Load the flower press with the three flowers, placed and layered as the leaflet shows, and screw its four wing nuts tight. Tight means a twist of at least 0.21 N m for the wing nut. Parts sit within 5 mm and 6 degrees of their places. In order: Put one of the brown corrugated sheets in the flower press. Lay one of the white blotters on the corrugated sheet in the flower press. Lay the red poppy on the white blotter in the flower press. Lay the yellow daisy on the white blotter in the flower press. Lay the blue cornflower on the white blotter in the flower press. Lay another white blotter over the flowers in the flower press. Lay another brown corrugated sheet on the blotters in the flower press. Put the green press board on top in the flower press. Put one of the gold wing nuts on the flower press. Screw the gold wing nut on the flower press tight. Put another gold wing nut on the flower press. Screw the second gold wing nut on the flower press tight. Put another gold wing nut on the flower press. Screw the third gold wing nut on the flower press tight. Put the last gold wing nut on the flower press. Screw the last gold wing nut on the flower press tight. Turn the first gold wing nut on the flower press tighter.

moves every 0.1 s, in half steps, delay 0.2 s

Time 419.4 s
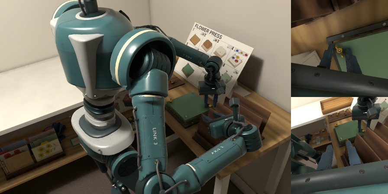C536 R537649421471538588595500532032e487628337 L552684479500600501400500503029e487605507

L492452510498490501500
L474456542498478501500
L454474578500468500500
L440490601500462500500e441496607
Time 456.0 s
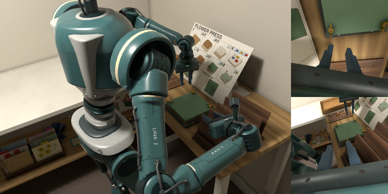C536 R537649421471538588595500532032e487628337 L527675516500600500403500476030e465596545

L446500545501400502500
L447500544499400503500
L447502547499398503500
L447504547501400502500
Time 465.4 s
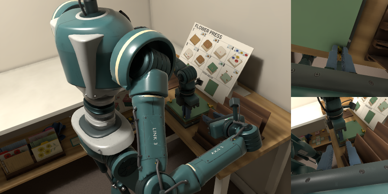C536 R537649421471538588595500532032e487628337 L523685463500600500538500407012e478611521

L497500499500620500500
L497500499500618500500
L497500499500620500500
L497500499498620501500
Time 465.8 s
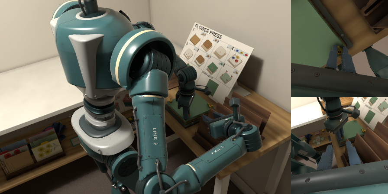C536 R537649421471538588595500532032e487628337 L523685463500600501451501413012e481606521

L497500499498620501500
L497500499499618498500
L497500499499604498527
L497500499498520501500
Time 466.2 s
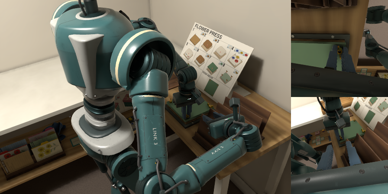C536 R537649421471538588595500532032e487628337 L523685463500600501401500484012e483601520

L497500499499430503500
L501500502501388502500
L501500502501380502500
L503500501502380499500
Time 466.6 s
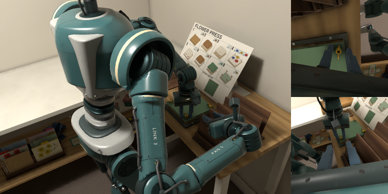C536 R537649421471538588595500532032e487628337 L523685463499600500402499479035e483600520

L500500500502380499500
L500500500500380500500
L500500500500380500500
L500500500501382502500e493514500
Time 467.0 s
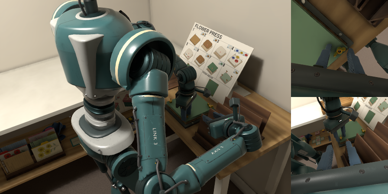C536 R537649421471538588595500532032e487628337 L523685463500600500456500410039e481605521

L500500500501382502500
L502500499500382500500
L500500500500380500462
L500500500501382502500
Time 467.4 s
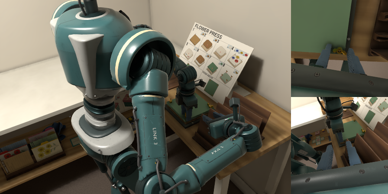C536 R537649421471538588595500532032e487628337 L523684463500600500543500409039e479609521

L500500500501388502500
L501500502500430500500
hold
hold
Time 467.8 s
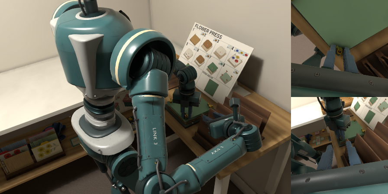C536 R537649421471538588595500532032e487628337 L523684463500600500595500470015e476615520

hold
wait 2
L500500500500550500500
L500500500500600500500
L500502500500618500500
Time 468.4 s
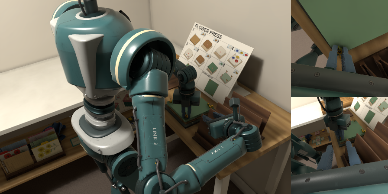C536 R537649421471538588595500532032e487628337 L523685463500600500597500474012e476616520

L499502498499618498500
L497502499499618498500
L497502499499618498500
L497502499499620498500
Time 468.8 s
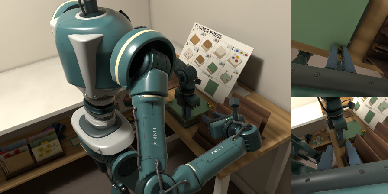C536 R537649421471538588595500532032e487628337 L523685463500600500548500412012e479610521

L497502499500618500500
L497502499500620500500
L497502499500622500500
L497502499500620500500
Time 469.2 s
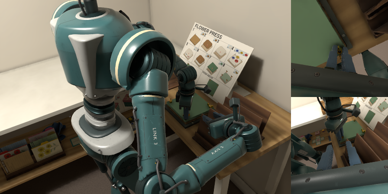C536 R537649421471538588595500532032e487628337 L523684463500600500462500407012e481605521

L497502499500618500500
L497502499500620500500
L497502499498604501527
L497502499498520501500
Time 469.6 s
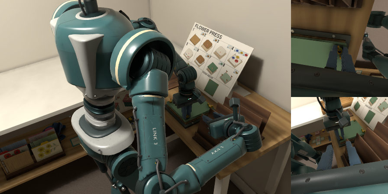C536 R537649421471538588595500532032e487628337 L523684463500600501404500472012e484601520

L497500499500432500500
L500498500500388500500
L500500500501380502500
L503500501501382502500
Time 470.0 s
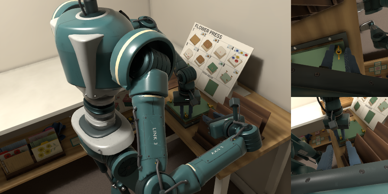C536 R537649421471538588595500532032e487628337 L523685463500600500400500490029e484600520

L503500501500380500500
L501500502502380499500
L500500500501382502500
L500500500501382502500
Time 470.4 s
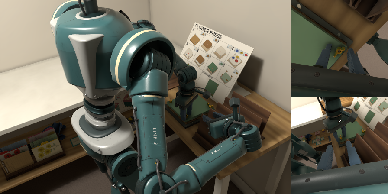C536 R537649421471538588595500532032e487628337 L523685463500600500446500416039e482604521

L500500500500380500500
L500500500500382500500
L500500500501380502462
L500500500501382502500
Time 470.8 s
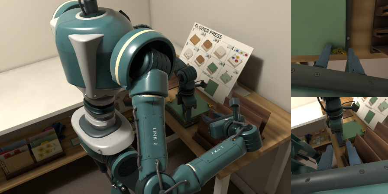C536 R537649421471538588595500532032e487628337 L523685463500600500532500405039e479609521

L500500500500396500500
L500500500500478500500
L500500500500568500500
L500500500502612499500
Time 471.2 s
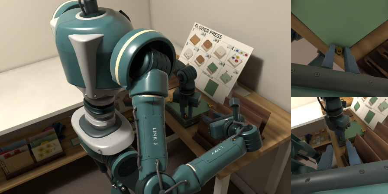C536 R537649421471538588595500532032e487628337 L523685463500600500592500461018e476615520

L500500500502622499500
L500500500500620500500
L500500500499620498500
L500500500499620498500
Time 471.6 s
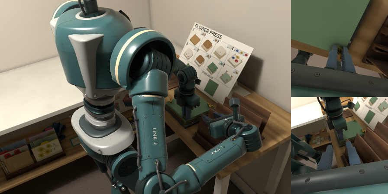C536 R537649421471538588595500532032e487628337 L523685463500600500548500413012e479611521

L497500499499620498500
L497500499499620498500
L497500499500620500500
L497500499500618500500
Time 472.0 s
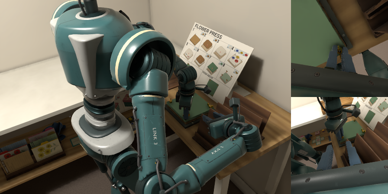C536 R537649421471538588595500532032e487628337 L523685463500600500461500408012e481605521

L497500499500618500500
L497500499500620500500
L497500499500604500527
L497500499498522501500
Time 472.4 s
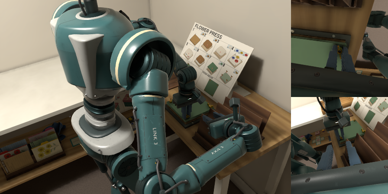C536 R537649421471538588595500532032e487628337 L523685463500600501404500473012e483601520

L499500498498432501500
L500500500500388500500
L500500500501380502500e496512500
L501500502501382502500
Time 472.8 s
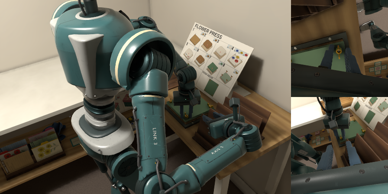C536 R537649421471538588595500532032e487628337 L523685463500600500400500490031e483600520

L500500500501382502500
L500500500501380502500
L502500499502380499500
L500500500502380499500
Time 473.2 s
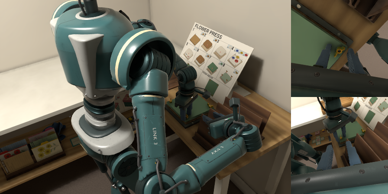C536 R537649421471538588595500532032e487628337 L523685463499600500445500416039e482604521

L500500500500380500500
L501500502501380502500
L501500502501380502462
L500500500500380500500
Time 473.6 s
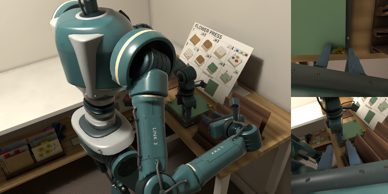C536 R537649421471538588595500532032e487628337 L523685463500600500532500405039e479609521

L500500500500388500500
L500500500501432502500
hold
L500500500500498500500
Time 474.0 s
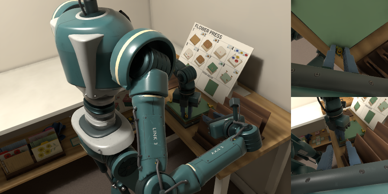C536 R537649421471538588595500532032e487628337 L523685463500600500593500465015e476615520

hold
L500500500500508500500
L500500500500550500500
L500500500500594500500
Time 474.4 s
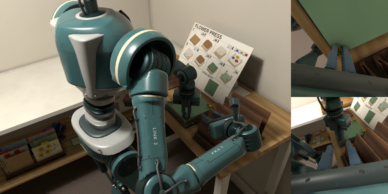C536 R537649421471538588595500532032e487628337 L523685463500600500597500474012e476615520

L500500500499614498500
L500502500499620498500
L497502499499620498500
L497502499499620498500
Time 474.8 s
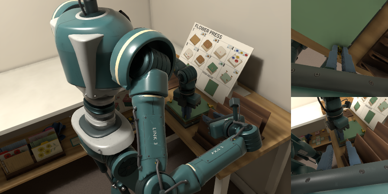C536 R537649421471538588595500532032e487628337 L523685463500600500567500425012e478611521

L497502499500620500500
L497502499500620500500
L497502499500618500500
L497502499500618500500
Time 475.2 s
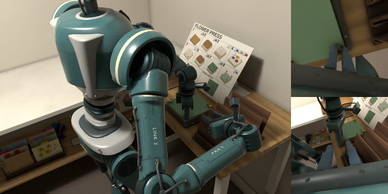C536 R537649421471538588595500532032e487628337 L523684463500600500482500402012e481606521

L497502499499620498500
L497502499499620498500
L497502499500618500500
L497502499500604500527
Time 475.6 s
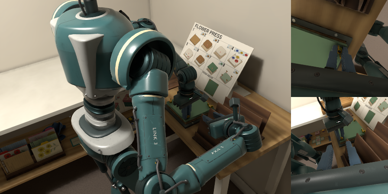C536 R537649421471538588595500532032e487628337 L523684463500600500412501452012e483601520

L497502499501522502500
L500500500501432502500
L502498499500388500500
L500500500500380500500
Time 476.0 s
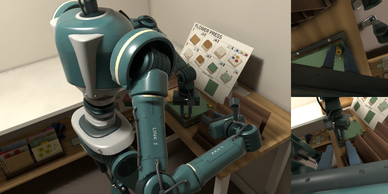C536 R537649421471538588595500532032e487628337 L523685463500600501400500501029e484600520

L500500500500380500500
L501500502501380502500
L501498502501380502500
L500500500500382500500
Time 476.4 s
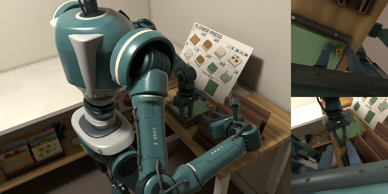C536 R537649421471538588595500532032e487628337 L523685463500600500428500430039e482603520

L500500500500380500500
L500500500501380502500e492520498
L503500501501382502500
L502500499501380502462
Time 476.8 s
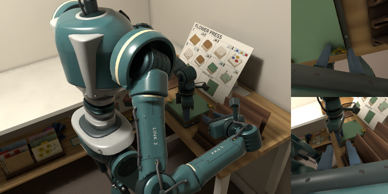C536 R537649421471538588595500532032e487628337 L523685463500600500510500401039e480608521

L500500500500380500500
L500500500502398499500
L500500500500482500500
L500500500500570500500
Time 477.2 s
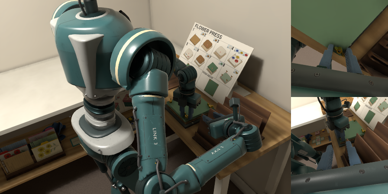C536 R537649421471538588595500532032e487628337 L523685463500600500584500447027e477613521

L498500501500612500500
L498500501500620500500
L498500501500618500500
L497502499499620498500
